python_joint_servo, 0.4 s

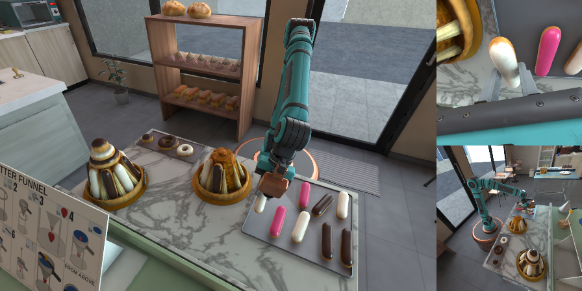R joints -12 -2 112 -16 55 10, 675 79 871, 30 -16 -94, -13 97 -21, 31. Camera 1161 155 1444, -70 -35 -62, -44 90 0
arm.servo_j([-0.207, -0.027, 1.961, -0.274, 0.956, 0.179])
arm.gripper.move(0.031)

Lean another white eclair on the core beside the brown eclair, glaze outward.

arm.servo_j([-0.208, 0.129, 1.760, -0.440, 1.537, -0.307])
arm.gripper.move(0.029)
